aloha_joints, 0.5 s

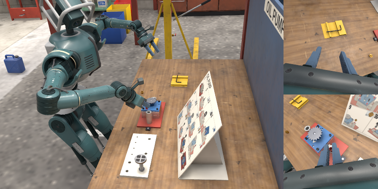R joints 107 77 -118 125 -91 34 -4, 442 -211 981, 45 54 -71, 77 -64 0, 9. L joints 107 99 -105 129 -95 53 6, 413 346 1019, 59 -28 -76, -43 -90 -1, 51. Torso joints 399. Base. Camera 679 -1374 1743, -18 84 -51, 98 17 -8
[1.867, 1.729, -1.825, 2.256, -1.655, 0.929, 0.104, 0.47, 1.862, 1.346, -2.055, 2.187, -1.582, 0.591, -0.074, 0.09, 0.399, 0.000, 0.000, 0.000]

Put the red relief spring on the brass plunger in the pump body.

[1.867, 1.729, -1.825, 2.256, -1.655, 0.929, 0.103, 0.47, 1.827, 1.302, -2.063, 2.160, -1.627, 0.549, -0.037, 0.00, 0.399, 0.000, 0.000, 0.000]
